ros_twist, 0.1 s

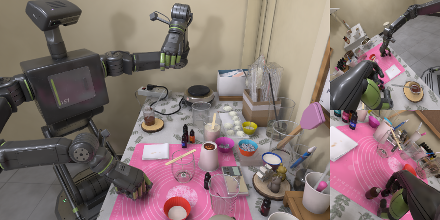R 559 -22 -2, 0 0 -100, 69 73 0, 17, tips 17 24 106, 17 70 108, 6 44 74, -10 40 66, -21 39 60. L 344 291 263, -17 -13 -98, -64 77 1, 20, tips 17 -22 107, 17 -72 108, 7 -44 74, -10 -41 66, -22 -39 59. Camera 1001 -206 550, -70 52 -49, 62 78 -7

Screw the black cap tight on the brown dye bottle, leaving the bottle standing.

right_twist: {linear: {x: 0.000, y: 0.000, z: 0.000}, angular: {x: 0.00, y: 0.00, z: 0.00}}
right_gripper: {position: 0.010}
right_thumb: {thumb_x: 0.000, thumb_y: 0.000, thumb_z: 0.000}
right_index: {index_x: 0.000, index_y: 0.000, index_z: 0.000}
right_middle: {middle_x: 0.000, middle_y: 0.000, middle_z: 0.000}
right_ring: {ring_x: 0.000, ring_y: 0.000, ring_z: 0.000}
right_little: {little_x: 0.000, little_y: 0.000, little_z: 0.000}
left_twist: {linear: {x: 0.000, y: 0.000, z: 0.000}, angular: {x: 0.00, y: 0.00, z: 0.00}}
left_gripper: {position: 0.020}
left_thumb: {thumb_x: 0.000, thumb_y: 0.000, thumb_z: 0.000}
left_index: {index_x: 0.000, index_y: 0.000, index_z: 0.000}
left_middle: {middle_x: 0.000, middle_y: 0.000, middle_z: 0.000}
left_ring: {ring_x: 0.000, ring_y: 0.000, ring_z: 0.000}
left_little: {little_x: 0.000, little_y: 0.000, little_z: 0.000}
